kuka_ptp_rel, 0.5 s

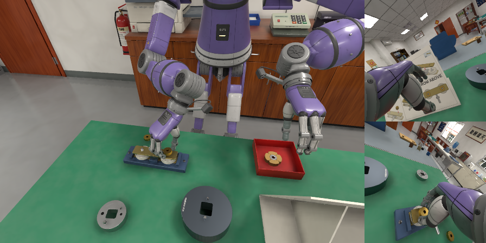R joints 52 15 -45 93 -5 -100 80, 525 -121 63, 0 -1 -100, 75 -67 1, 25, tips 15 25 125, 24 66 125, 7 65 125, -10 43 56. L joints 90 59 -98 122 1 -71 103, 530 218 172, 42 2 -91, -88 -22 -41, 66, tips 15 -6 124, 24 -87 126, 6 -87 125, -10 -40 66. Torso joints 468. Base. Camera 912 40 534, -74 -20 -65, -22 97 -5

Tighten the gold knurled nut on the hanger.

R: PTP_REL {A1 4.30, A2 20.19, A3 -6.50, A4 4.28, A5 36.48, A6 37.52, A7 -49.29}
R: GRIP(34.4)
R: SET_thumb({thumb_x -0.2, thumb_y -4.5, thumb_z -0.2})
R: SET_index({index_x -1.0, index_y 3.2, index_z 0.0})
R: SET_middle({middle_x 0.0, middle_y 4.8, middle_z 0.0})
R: SET_ring({ring_x 0.0, ring_y -1.4, ring_z 8.7})
L: PTP_REL {A1 0.00, A2 0.00, A3 0.00, A4 -0.10, A5 0.02, A6 0.11, A7 0.01}
L: GRIP(66.1)
